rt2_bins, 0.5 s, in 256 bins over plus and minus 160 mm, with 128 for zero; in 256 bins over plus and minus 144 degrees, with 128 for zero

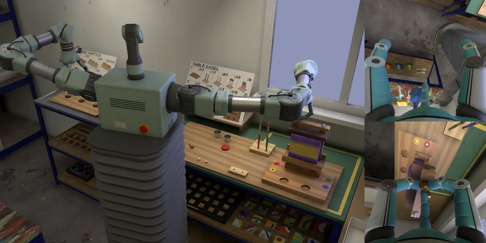R 354 -623 313, 0 1 -100, 88 -48 0, 10, tips 0 -14 132, 13 6 132, -10 5 132. L 243 459 441, 0 0 -100, 48 -88 0, 142, tips 0 82 147, 71 -41 147, -71 -41 147. Base. Camera -1136 -600 1131, 81 29 -50, 32 -95 -3

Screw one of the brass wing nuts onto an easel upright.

0 128 128 130 128 128 129 215 128 117 132 142 137 135 117 134 131 128 128 128 128 128 128 0 128 128 128 128 128 128 128 128 128 128 128 128
